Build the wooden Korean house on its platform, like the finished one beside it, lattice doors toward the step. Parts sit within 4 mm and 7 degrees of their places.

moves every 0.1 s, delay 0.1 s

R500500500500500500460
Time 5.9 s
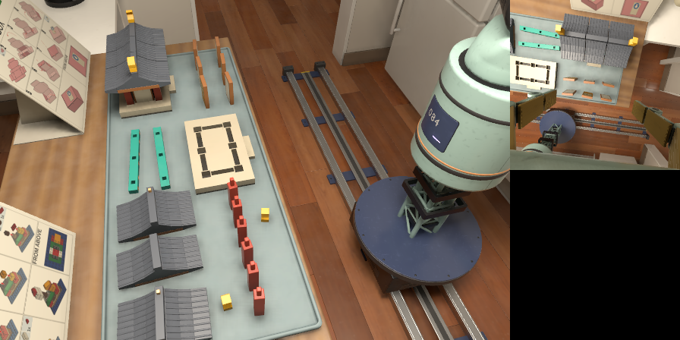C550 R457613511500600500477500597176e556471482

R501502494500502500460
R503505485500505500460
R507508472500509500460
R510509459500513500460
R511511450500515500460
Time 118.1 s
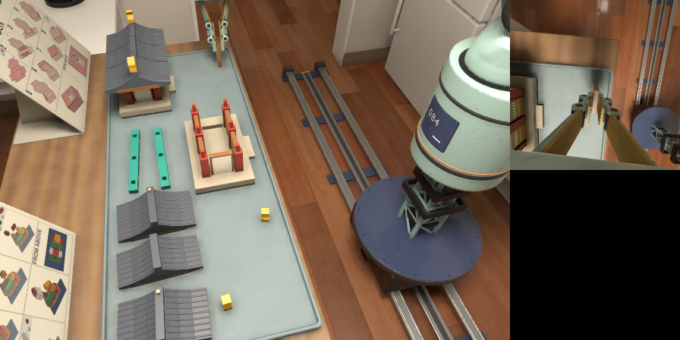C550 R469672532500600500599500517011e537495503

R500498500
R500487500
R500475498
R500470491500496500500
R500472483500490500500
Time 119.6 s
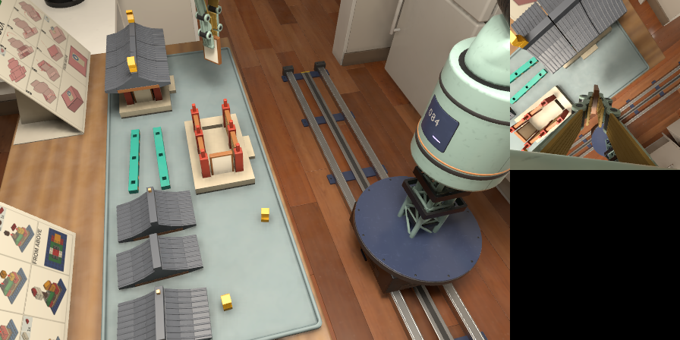C550 R470640483500600501547499588011e552472469

R500489453498475499500
R499492453499474499500
R499496453499474500500
R499499453498475500500
R500503458498478500500
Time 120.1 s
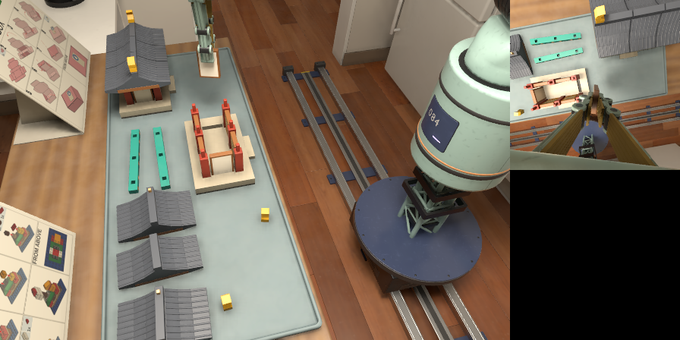C550 R470636460500600501505499600011e554469458

R500509464498481500500
R500516475499486500500
R499524485499491500500
R500534493
R500542498
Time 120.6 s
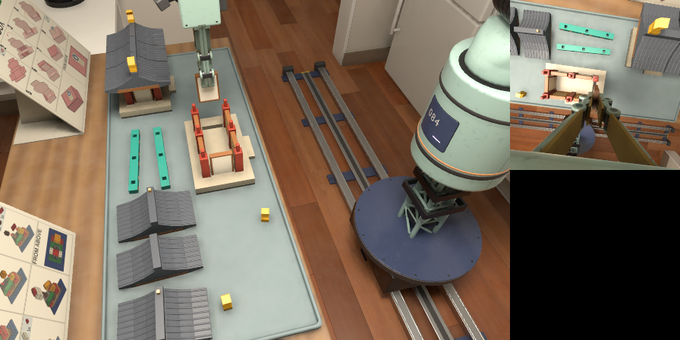C550 R470644446500600501477499597011e550472449

R500543500499500501500
R500539500
R500528500
R500517500
R501506500
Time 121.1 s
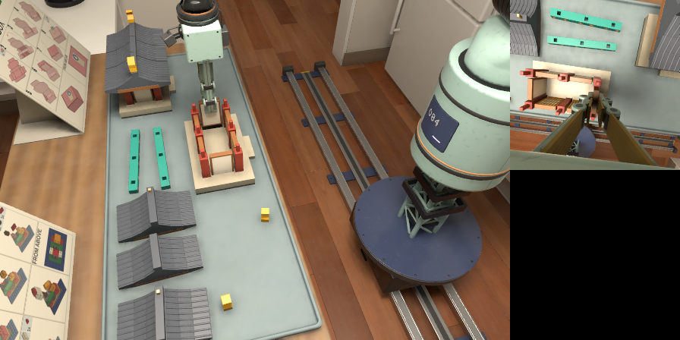C550 R470664446500600500477500597011e539483449

hold
hold
hold
hold
R499501501
R499503502
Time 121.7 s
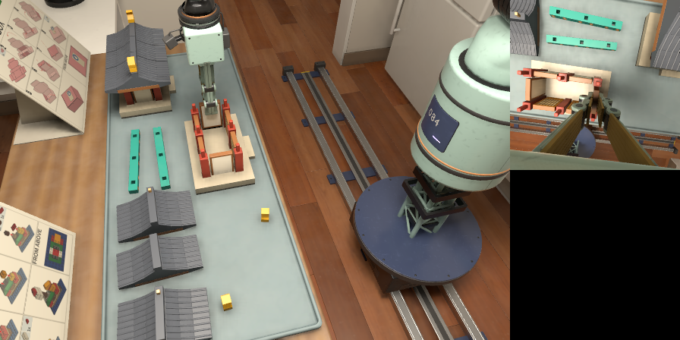C550 R470665446500600500477500597011e538484449

R499505501
R500505500
R500505500
R500505500
R500505500
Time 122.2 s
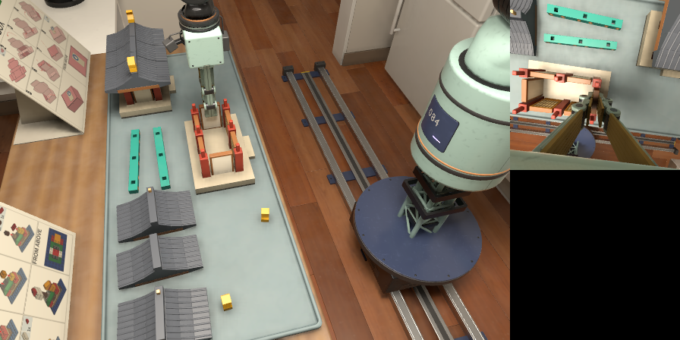C550 R469667446500600500477500597011e537485449

R500505500
R500505500
R500505500
R500504500
R500504500
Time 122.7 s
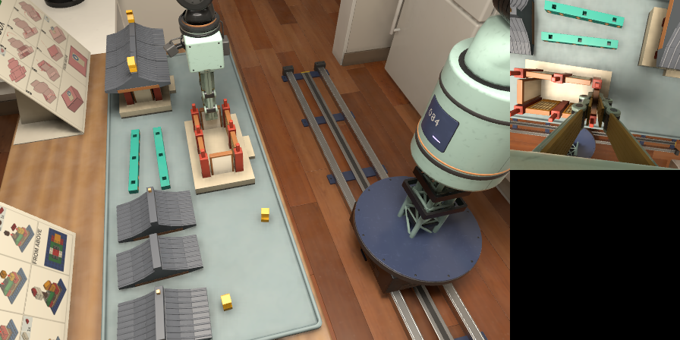C550 R469670446500600500477500597011e535487449

hold
hold
R500501500500499500521
hold
hold
hold
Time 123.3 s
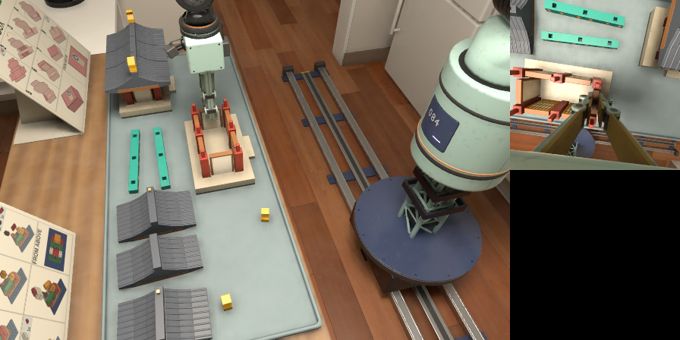C550 R469671446500600500477500597011e534487449

hold
hold
hold
R500500500
R500499500
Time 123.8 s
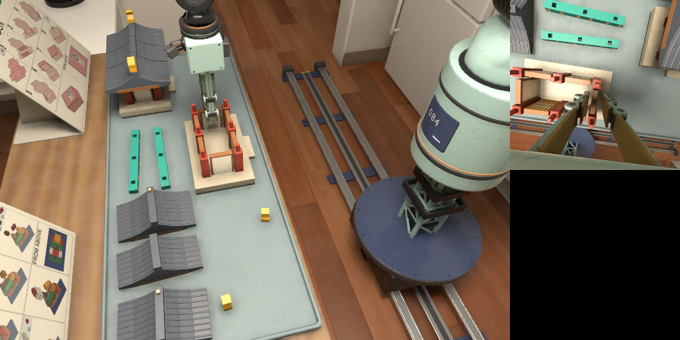C550 R469671446500600500477500597032e534488449

R500491500
R500481500
R500473500
R500472499500501500500
R496472497500506499500
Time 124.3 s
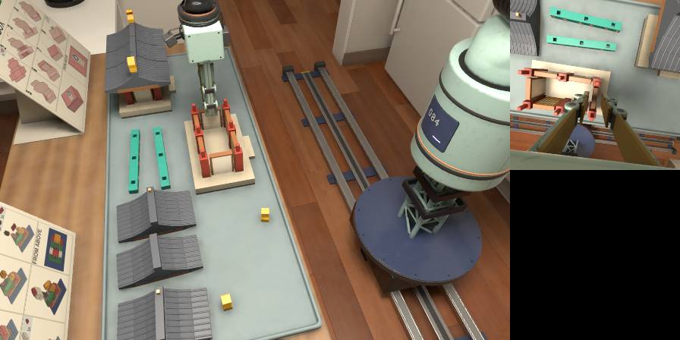C550 R469662446499600500477500597032e538483449

R492473494500512499500
R484480489500520499500
R479486484500528500500
R476494483500531500500
R476499483500532500514
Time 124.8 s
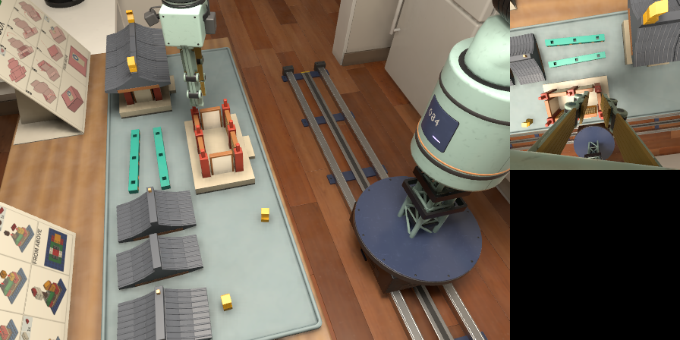C550 R462651440500600500512500599032e543479446

R476505482500532500500
R476512482500532500500
R476519483499532501500
R476525483499532502500
R476531482500531502500
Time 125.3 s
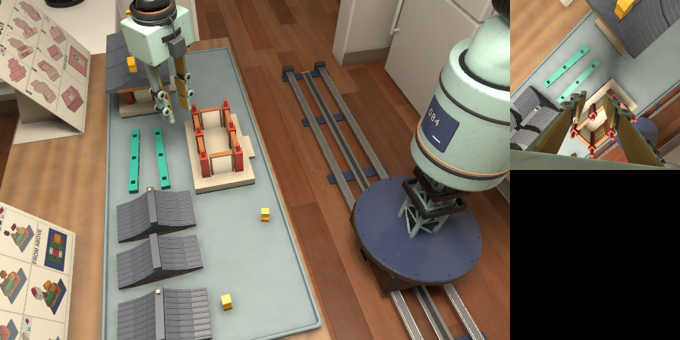C550 R449657431501600500566499575046e534489441

R477535482500531502500
R479536485499528502500
R482532487499524502500
R487523491499517502500
R492513494500510502500
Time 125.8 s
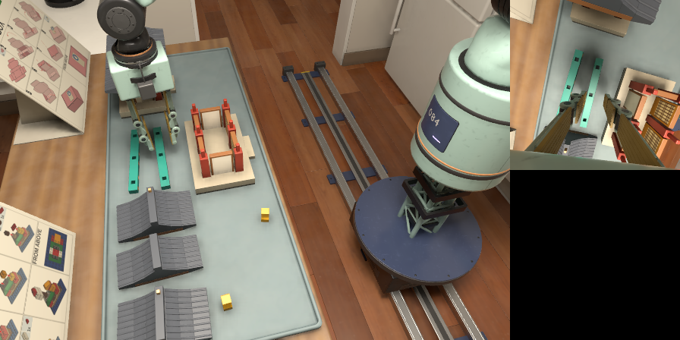C550 R438674423502600500595498532046e521505435

R496505498500505502500
hold
hold
hold
R500505500
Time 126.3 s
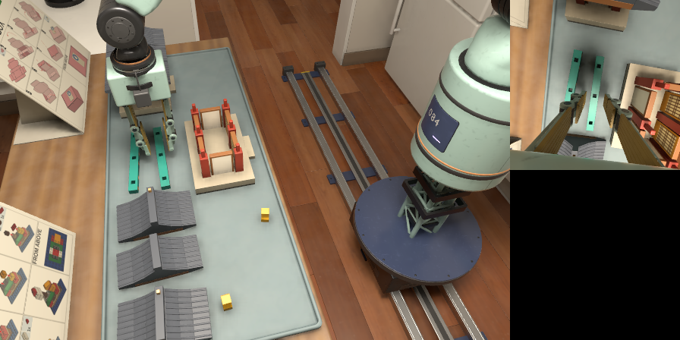C550 R437676422500600500597500526046e520508434

R500510500
R500515500
R501515500
R500512500
R500507500
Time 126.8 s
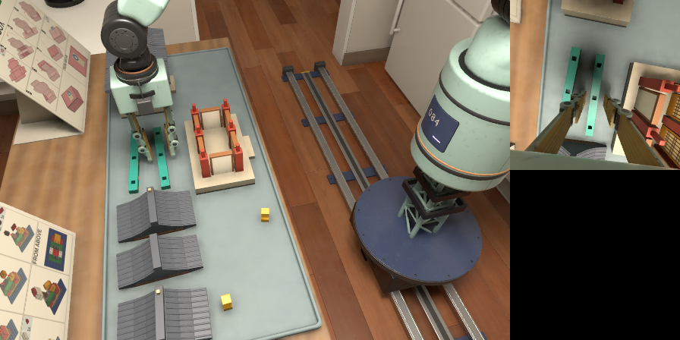C550 R437682422500600500597500526046e517512433

hold
hold
hold
R500500500500500500467
hold
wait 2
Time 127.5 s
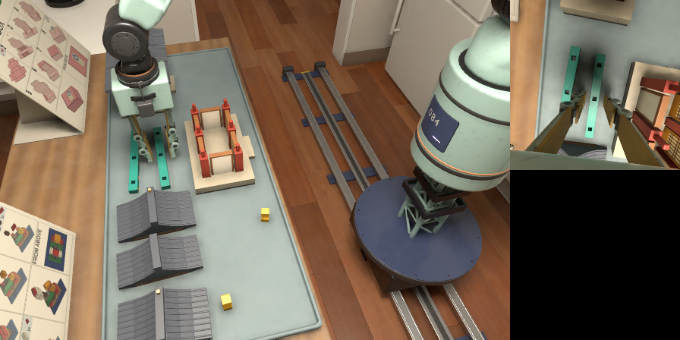C550 R437683422500600500597500526045e517513433

hold
hold
hold
hold
R500494500
R500483500
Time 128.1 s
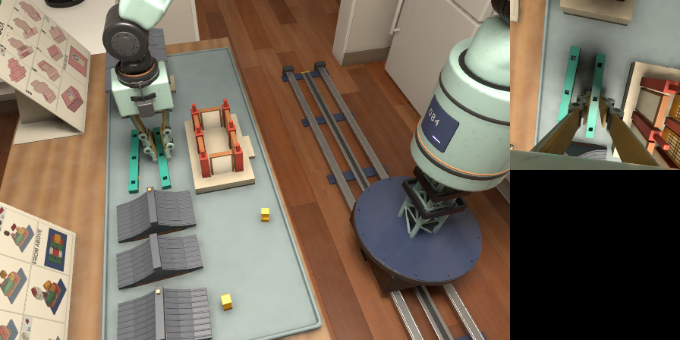C550 R437683422500600500597500526021e517513433

R500471500
R500463500
R504460501
R511457501
R521458502
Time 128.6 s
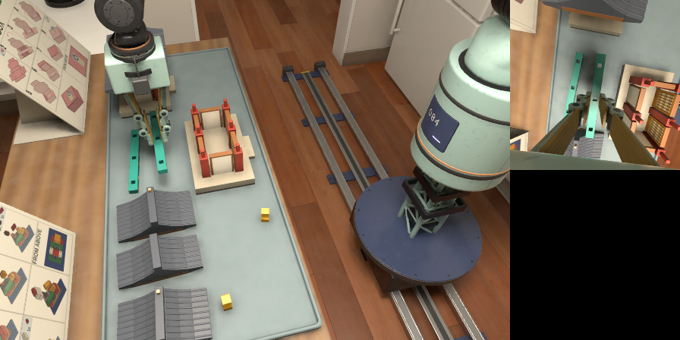C550 R438666422499600500597501526021e523503434

R532460504500501499500
R538466505
R541475505
R541484505500501497500
R542491505
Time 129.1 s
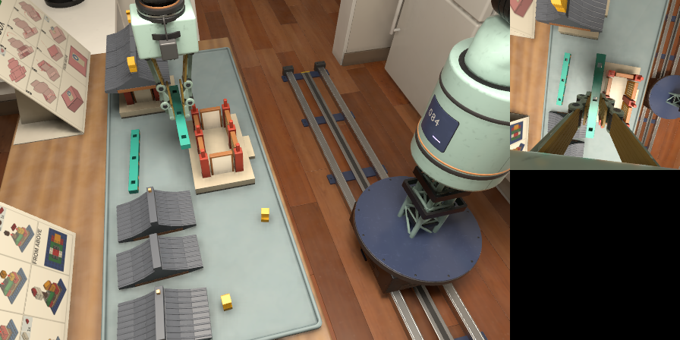C550 R456648424498600500597502525021e540482437

R541496505
R541501505500501498500
R538504505
R534507504
R527510503
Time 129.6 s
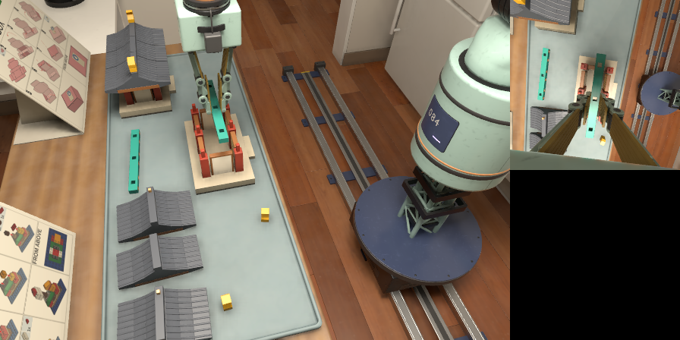C550 R479648427498600500597502524021e553471439

R519511502
R510512501500501498500
R503512501
R500510500
R500505500
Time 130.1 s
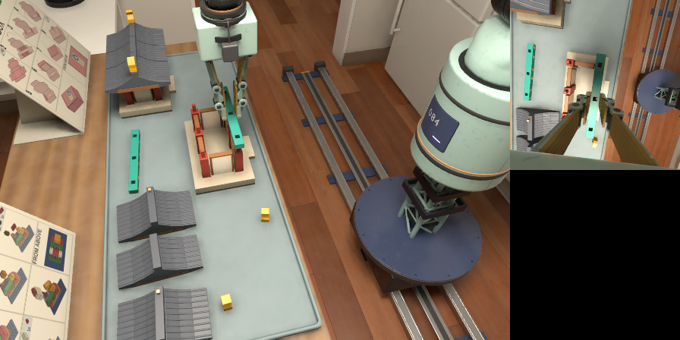C550 R485653428500600500597500523021e552472438

hold
hold
hold
hold
R500502499
R500504499
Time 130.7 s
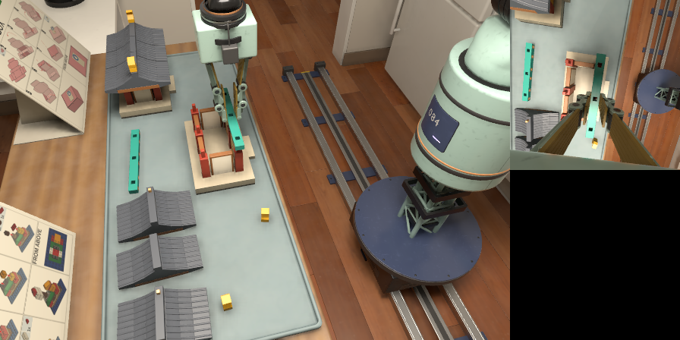C550 R485654428500600500597500523021e551473438

R500505499
R500505500
R500505500
R500506500
R501505500500499500500
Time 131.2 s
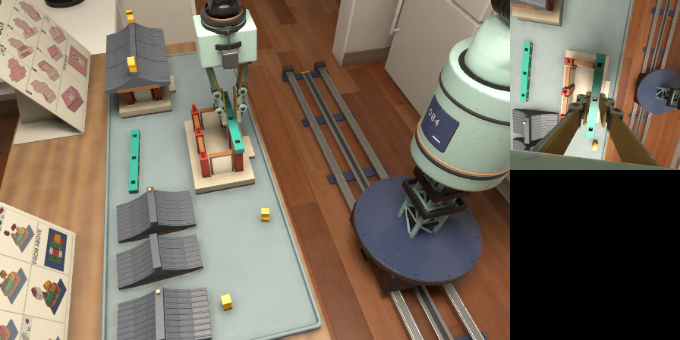C550 R484657427500600500597500523021e550474438

R500505500
R500505500
R500506500
R500506500
R500504500
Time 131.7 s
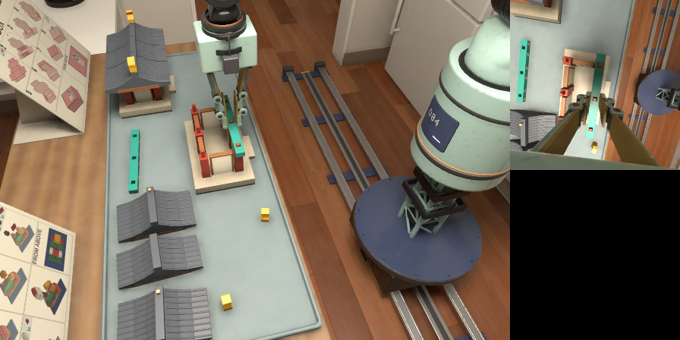C550 R485660427500600500597500524021e547476437

hold
hold
hold
R500501500500500500521
hold
hold
